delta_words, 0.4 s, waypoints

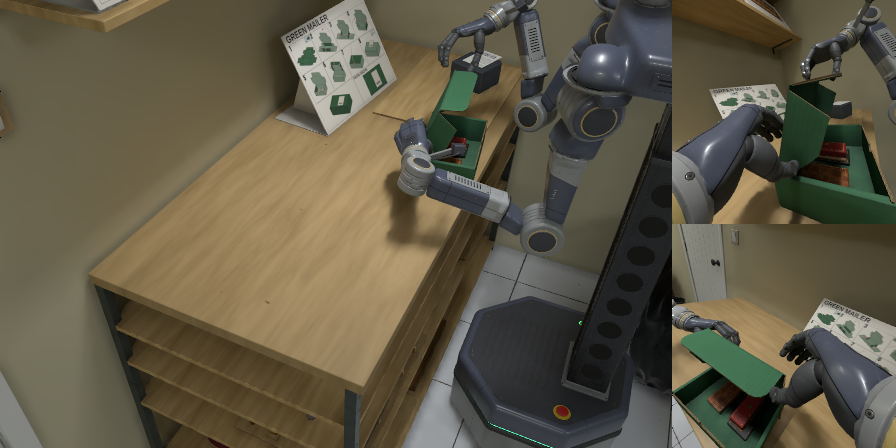R 320 707 1506, -27 85 -45, -96 -27 6, 52, tips 13 13 124, 21 79 126, 4 79 125, -12 79 122, -28 82 109. L 227 825 1326, 36 62 70, 32 62 -72, 45, tips 15 -16 124, 21 -76 125, 4 -77 125, -13 -78 122, -28 -80 109. Base. Camera 1762, 0 64 77, 100 0 0

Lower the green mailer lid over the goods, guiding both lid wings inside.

R left 10 up 7 near 83 tipaway 6 cw 10 tipright 12 close 3t504503500i500500500m500500500r500500500l500500500 L down 1 close 1t500499500i500499500m500500500r500500500l500500500 B500500500
